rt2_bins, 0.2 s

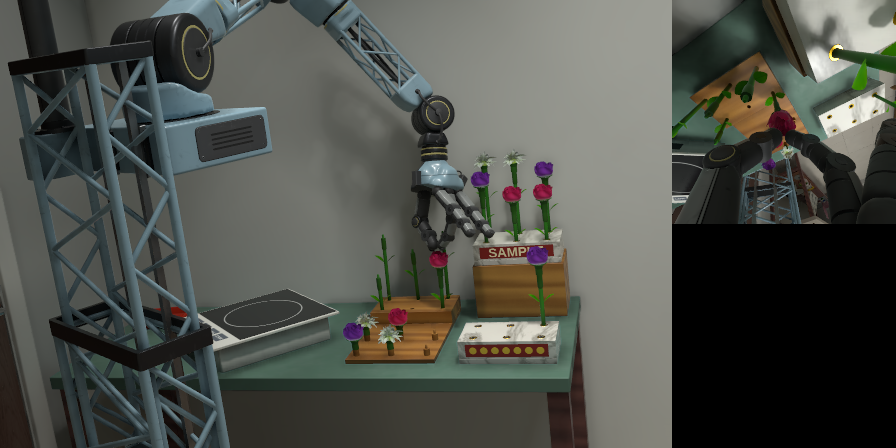R 642 -39 195, -25 -14 -96, -1 -99 15, 3, tips 0 -14 175, 30 123 159, 0 12 177, -30 124 158. Camera -715 -1321 666, 63 75 -21, 74 -66 -13

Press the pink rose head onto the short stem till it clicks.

0 128 127 125 128 128 128 246 128 128 128 128 128 128 128 128 128 128 128 128
